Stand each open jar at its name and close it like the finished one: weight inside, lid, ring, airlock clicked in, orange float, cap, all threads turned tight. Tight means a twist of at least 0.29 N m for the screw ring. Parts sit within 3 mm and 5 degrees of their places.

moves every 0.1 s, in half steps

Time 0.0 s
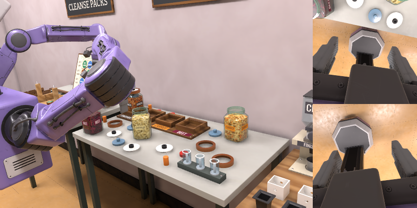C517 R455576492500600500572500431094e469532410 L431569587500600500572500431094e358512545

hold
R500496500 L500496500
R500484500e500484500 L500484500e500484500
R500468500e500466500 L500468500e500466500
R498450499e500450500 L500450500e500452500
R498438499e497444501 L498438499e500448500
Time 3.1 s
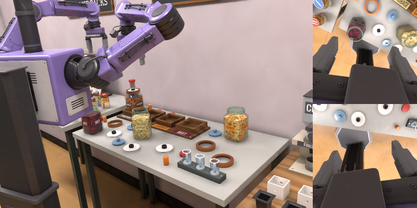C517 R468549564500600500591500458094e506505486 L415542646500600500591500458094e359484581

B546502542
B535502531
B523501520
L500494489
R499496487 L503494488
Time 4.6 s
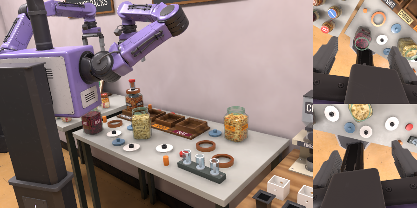C517 R468549583500600500594500466094e513505513 L408542660500600500594500465094e358484593

R524512495 L478514491
R550524488 L453530478500500500460
R579538481 L425546467500500500460
R596546477 L408554460500500500473
R606552475 L400560459
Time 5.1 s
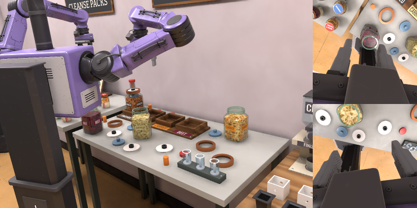C517 R482556580499600500594501466094e518514507 L395550655500600500594500466046e350479588

R609556476 L396564459
R609556476 L397564457
R609556476 L397564457
R610554474 L398564458
R609552476 L400562459
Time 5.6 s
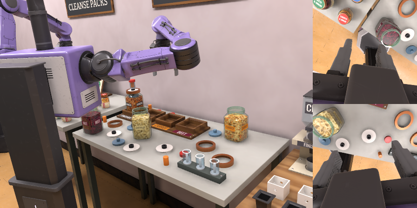C517 R507568575499600500594501466094e521533495 L372565646501600500594500465046e336473580

R595546479 L414554462
R579538483 L429544468
R566534486 L440540473497500501500e507492479
R571534486 L435542473e574488463
R586542481 L422548470499500502500e591490464
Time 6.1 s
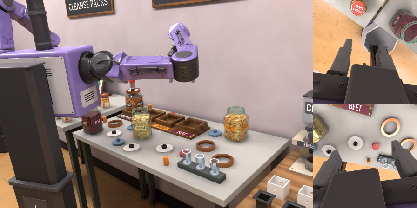C517 R524577571499600500594500466094e520543490 L355576638501600499594499465046e334471575

R602550477 L416550467e561496478
R610554474 L422546468502500501500e513498495
R609552476 L439536475
R607552477 L464522487
R609554478
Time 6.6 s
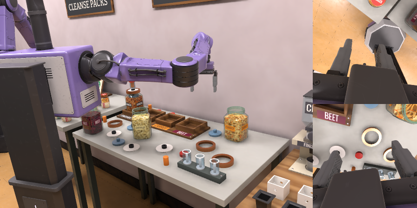C517 R548589565499600500594501466094e519547488 L341584633501600500594499466046e339471573

R612556475
R614556476
R611554477
R602546477
R588538482
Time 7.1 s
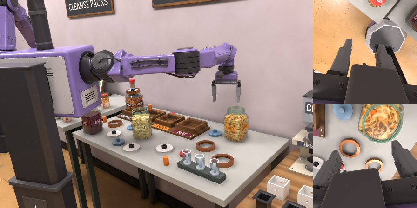C517 R572601560499600500594501466094e521539494 L342584633500600500594500465046e340471573

R566526488
R538514496
R517504501e501498509
Re500506500
R500498500
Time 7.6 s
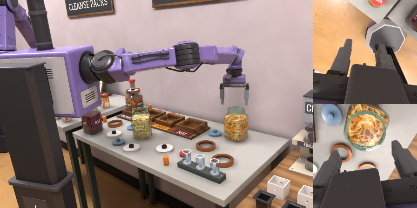C517 R579604559500600500594500466094e522535499 L342584633500600500594500465046e340471573

hold
hold
R508510512
R516522524
R517540527
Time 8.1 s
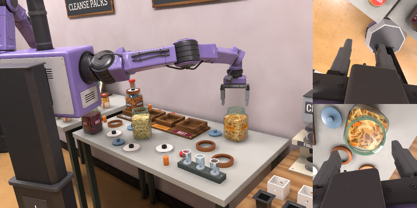C517 R581606561500600500594500466094e522533503 L342584633500600500594500465046e340471573

R512552522
R508554512
R503544503
R501526498
hold
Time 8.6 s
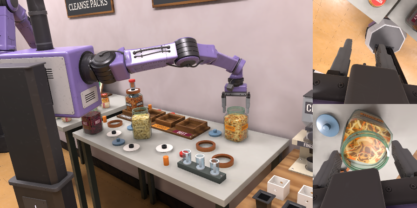C517 R582616563500600500594500466094e522534511 L342584633500600500594500465046e340471573

R500502500 L498500499
R499500502500500500474
hold
hold
hold
hold
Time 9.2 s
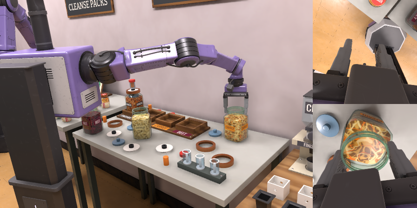C517 R582616563500600500594500466079e522534511 L342584633500600500594500465046e339471573

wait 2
R497470503
R492440508
R476404522
R453384539501498498500
R426396558e497482477
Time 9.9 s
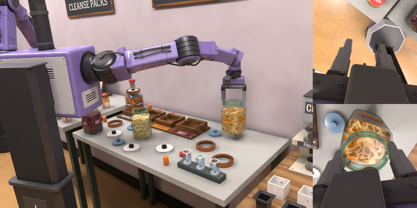C517 R579605566499600499594500466079e522530507 L342584633500600500594500465046e340471573

R410422575503496499500e498482495
R400458584503496499500e497480507
R399478588503496499500
R395492586501496498500
R393496586500496500500
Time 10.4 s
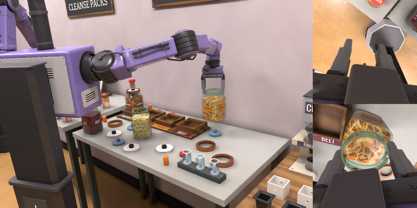C517 R558597584500600499595500468079e521525510 L342584633500600500594500465046e340471573

R391498585502494501500
R393500586e488474564
R395502586500496500500e484476569
R395502586500496500500
R395502586
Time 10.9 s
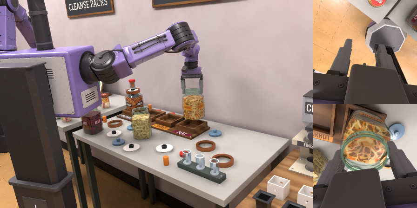C517 R535600603500600499596500471079e518520524 L342584633500600500594500465046e340471573

R393500586503496499500
R391502585501496498500e467488586
R394500584500496500500e462494586
R407500574500496500500
R425498560
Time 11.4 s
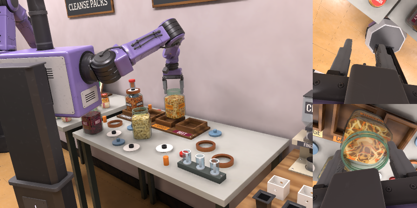C517 R513603621500600499597500474079e511517543 L342584633500600500594500465046e340471573

R454494537
hold
R495488502
hold
hold
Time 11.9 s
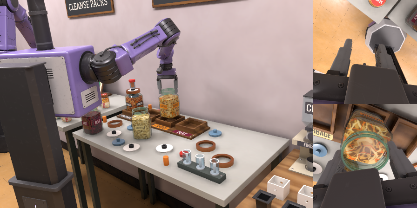C517 R507603626500600499597500474079e508517548 L342584633500600500594500465046e340471573

hold
hold
R496488498
R496486498
hold
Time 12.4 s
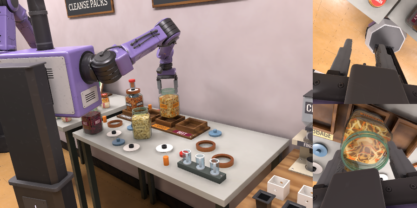C517 R507603626500600499597500474079e508516548 L342584633500600500594500465046e339471573

R496490498
hold
hold
R499510497500496500500
R500528496
R500540496500496500500
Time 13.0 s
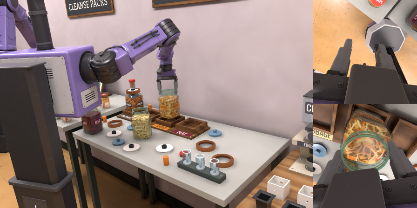C517 R507605626500600500597500476079e508518548 L342584633500600500594500465046e339471573

R500538496
R497528497
R500520496
R499506497
hold
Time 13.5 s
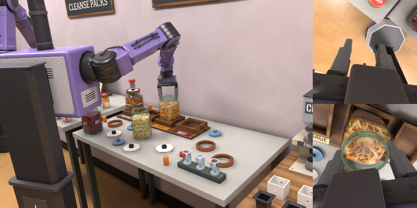C517 R507613626500600500597500477079e508521550 L342584633500600500594500465046e339471573

hold
hold
hold
R499500497500500500515
hold
hold
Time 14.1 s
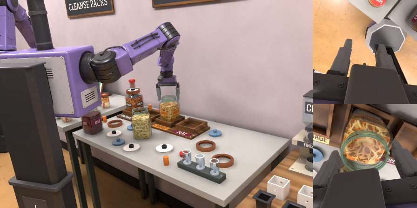C517 R507613626500600500597500476094e508521550 L342584633500600500594500465046e340471573

R499500497
hold
hold
R500486500
R500462500e504490491
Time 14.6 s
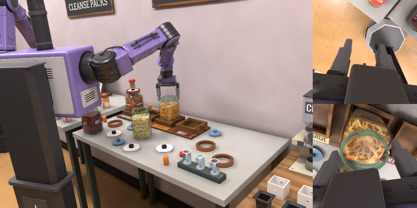C517 R507613625500600500597500477094e508520550 L342584633500600500594500465046e339471573

R492438492
R479426478
R459432459
R437456437e511458446
R421482420e512466444
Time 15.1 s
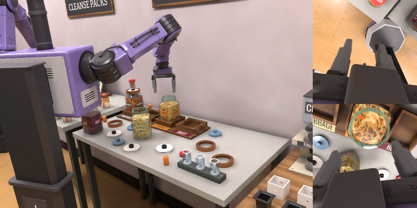C517 R502600621500600500597500476094e509512542 L342584633500600500594500465046e340471573

R412502414e511474448
R411512411e508480456
R411516411e505482463
R411518411e502482468
R411518411e499482476
